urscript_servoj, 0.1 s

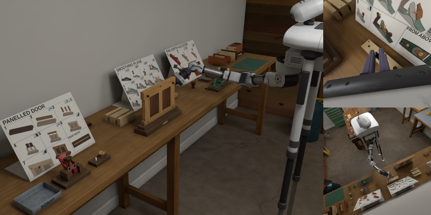R joints 38 68 -65 66 -92 56 -41, 990 48 100, 52 61 -59, 79 -60 7, 10. Torso joints 667. Base. Camera -194 1904 931, 51 -76 -41, -83 -55 0
servoj([0.6570, 1.1884, -1.1356, 1.1484, -1.6075, 0.9716, -0.7162])
rq_move(231)
set_torso([0.667])
set_base([0.000, 0.000, 0.0000])

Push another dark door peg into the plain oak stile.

servoj([0.7088, 1.2019, -1.1934, 1.2827, -1.6598, 1.0089, -0.8175])
rq_move(254)
